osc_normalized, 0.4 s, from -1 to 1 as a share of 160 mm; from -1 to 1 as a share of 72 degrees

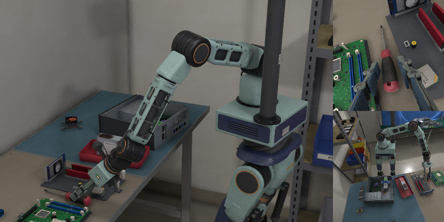R 355 573 42, 69 13 -71, 18 -98 0, 40. Base. Camera -775 1574 945, 56 -73 -38, -79 -61 0

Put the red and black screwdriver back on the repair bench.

[-0.043, -0.076, 0.510, 0.000, 0.000, 0.000, 0.42, 0.000, 0.000, 0.000]
